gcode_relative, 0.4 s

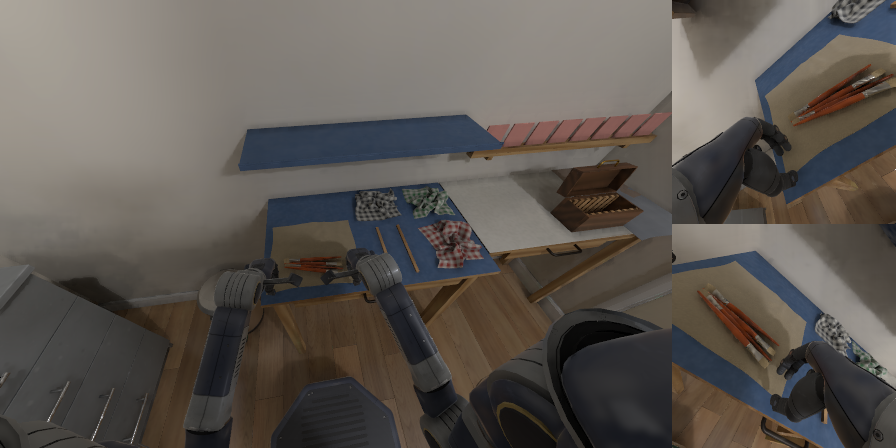R 427 -114 834, 0 0 -100, 100 0 0, 30, tips 15 25 124, 24 69 126, 6 70 125, -10 40 66, -22 39 59. L 432 126 835, 0 0 -100, -100 0 0, 30, tips 15 -24 125, 24 -69 125, 6 -69 125, -10 -40 66, -21 -39 60. Base. Head -9 49. Camera 110 -12 1442, 65 -10 -75, -15 -99 0

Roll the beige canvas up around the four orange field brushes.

T1 G91 G1 X-0.1 Y0.3 Z-5.1
T2 G91 G1 X-0.4 Y0.1 Z-4.8 A0.0 B0.3 C0.0 S29.6
